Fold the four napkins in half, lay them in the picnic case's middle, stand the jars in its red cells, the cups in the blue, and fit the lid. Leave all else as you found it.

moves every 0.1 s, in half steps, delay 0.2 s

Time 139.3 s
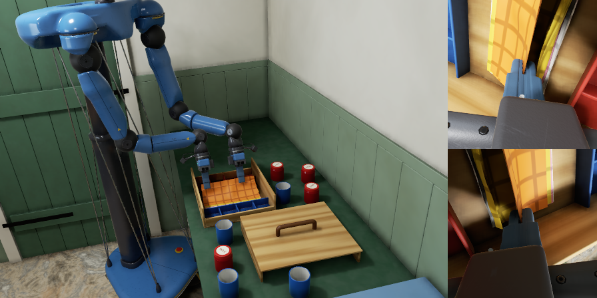C526 R461723613509591459518458411013e382656611 L501723621508591459482542589015e429655688

R497488512 L497486512
R496484511 L497484512
R497476508 L499476507
R498466505503500501500 L500466504
R498450505 L498450505503500501500
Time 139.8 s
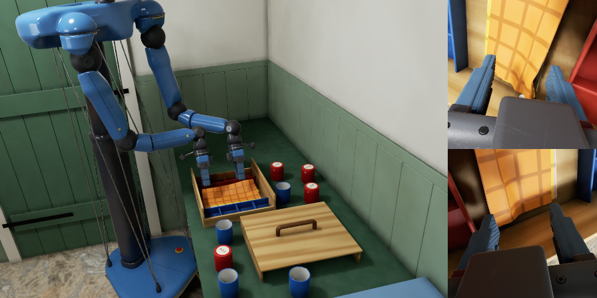C526 R461720616509591459518458411061e382656611 L500720624508591459482542589060e427656690

R500436500503502501503 L500436509503498501504
R504436480504506498500 L510432515499486503500
R507444459507510497507 L520438523497474508508
R508460447507510497500 L525454524497468508500
R508474443505512496505 L530470521497464508503
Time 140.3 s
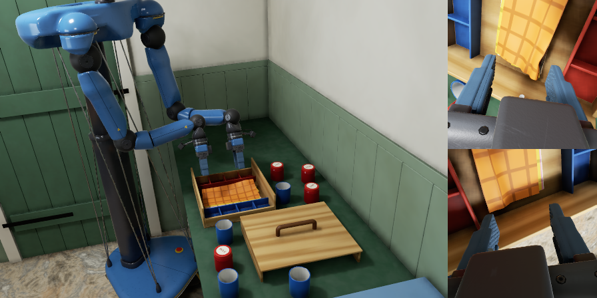C526 R461704614508592462515461409061e381656610 L501704628510591460474541588068e427656691

R510482442502512495500 L529480519495464509500
R510486442502512495503 L530482516495464507503
R508486443504512494500 L528486516495464509500
R508488443505512496500 L528486516495464509500
R510488442505512496500 L527488514497464508500
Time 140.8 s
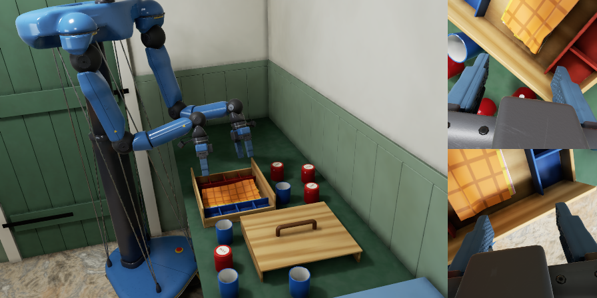C526 R463698598508593465503465406074e381657606 L509696633516591461444541572074e429656691

R510488442504512494504 L528488511496464506504
R510488442504510494500 L528490511495464507500
R510490442505510496500 L528490511495464509500
R510488442505512496500 L526490512495464509500
R510488442504512494503 L525488510496464506503
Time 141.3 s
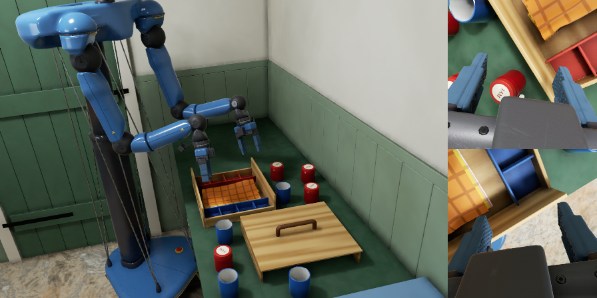C526 R466695582510595469492470405078e383656603 L517693637522590463420538546078e433655690

R510490442504512494500 L525490510496464506500
R510490442505512496500 L525490510495464509500
R510490442505512496500 L525492510495464509500
R510490442504512494503 L524492508497464508503
R511490441504512494500 L525492510497464508500
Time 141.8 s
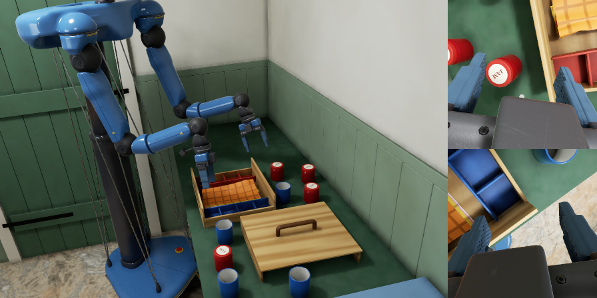C526 R469692566511595472479475405081e387655598 L524691640527591468406532514081e437654689

R510492442505512496500 L525490510495464507500
R510492442505510496500 L524492508495464507500
R510492442505510496503 L522494509495464509503
R511490439504512494500 L522492509495464509500
R511492439505512493500 L522494509497464508500
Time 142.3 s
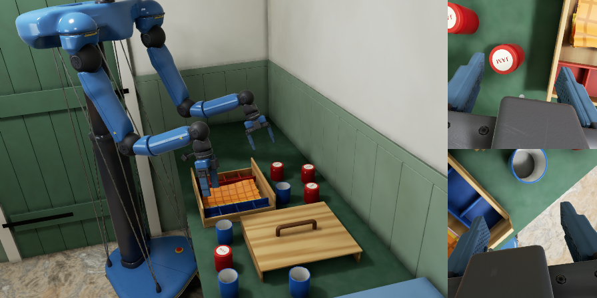C526 R472690550512596475468480407087e393652592 L531689642530592474405525479087e442652687

R510492442506512495500 L522494509497464508500
R510494442505512496500 L521494507495464507500
R511494441504512494500 L521494507495464507500
R511494441504512494503 L520496508495464509503
R511494439505512496500 L520496508497464508500
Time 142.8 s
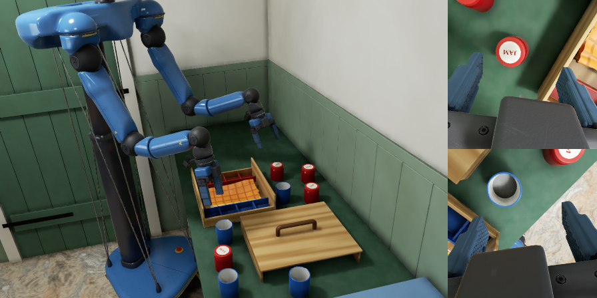C526 R475688533515597479457487411087e398649583 L537687644530593481417516447087e447649685

R509494440505512496500 L520496508497464508500
R511494439504512494500 L519496506495464509500
R511496441504510494500 L519496506495464507500
R511496441506510495500 L517498507496464506500
R510496442506512495500 L516498506497464508500
